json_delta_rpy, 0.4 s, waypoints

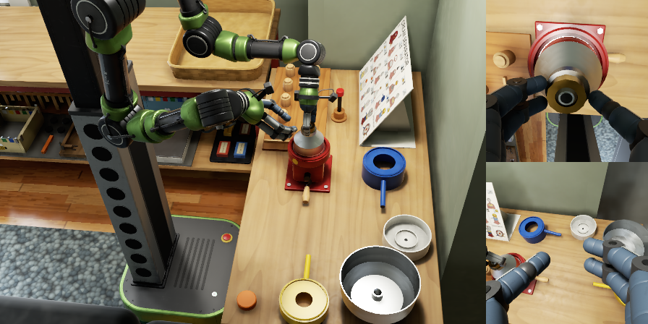R 471 -189 1213, 74 20 -64, 26 -96 0, 34, tips 0 -26 145, 12 25 147, -12 25 147. L 502 82 965, -1 2 -100, -4 -100 -2, 42, tips 0 31 145, 12 -29 146, -12 -27 146. Base. Camera 614 -1252 2190, -17 68 -72, 98 16 -9

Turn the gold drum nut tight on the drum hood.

{"right": {"position": {"x": 0.6, "y": 0.0, "z": -0.2}, "rotation": {"roll": -0.1, "pitch": 0.0, "yaw": 0.0}, "thumb": {"thumb_x": 0.0, "thumb_y": -0.3, "thumb_z": 0.1}, "index": {"index_x": 0.0, "index_y": -0.1, "index_z": 0.1}, "middle": {"middle_x": 0.0, "middle_y": -0.1, "middle_z": 0.1}}, "left": {"position": {"x": 1.6, "y": -0.1, "z": -0.2}, "rotation": {"roll": -0.5, "pitch": -0.6, "yaw": 48.0}, "grip": 0.27, "thumb": {"thumb_x": 0.0, "thumb_y": -4.0, "thumb_z": 0.0}, "index": {"index_x": 0.0, "index_y": 5.0, "index_z": 0.0}, "middle": {"middle_x": 0.0, "middle_y": 4.0, "middle_z": 0.0}}, "base": {"forward": 0.1, "left": 0.1, "turn_left": 0.0}}
